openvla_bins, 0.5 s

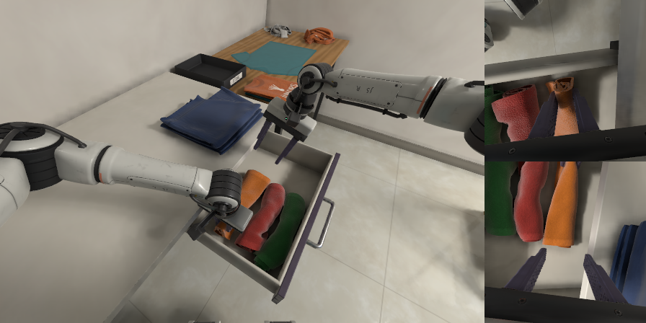R 82 -29 620, -31 60 74, -81 -57 12, 71. L -54 188 583, -8 53 85, -86 -47 21, 27. Base. Head 0 49. Camera 1284, 0 -66 -75

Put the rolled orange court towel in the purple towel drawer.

113 160 130 131 124 132 134 128 128 128 128 128 128 53 128 128 128 128 128
